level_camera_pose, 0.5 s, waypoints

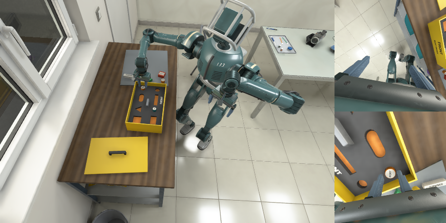R -134 1004 929, -1 100 0, -95 0 30, 38. L 306 784 582, 0 100 0, -71 0 71, 110. Base. Camera 1107, 3 82 57, 100 -4 0
R466751482499600500405500530038 L576696396500600500429500571110 B500500500

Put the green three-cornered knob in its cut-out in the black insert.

R470744494500600500401500514038
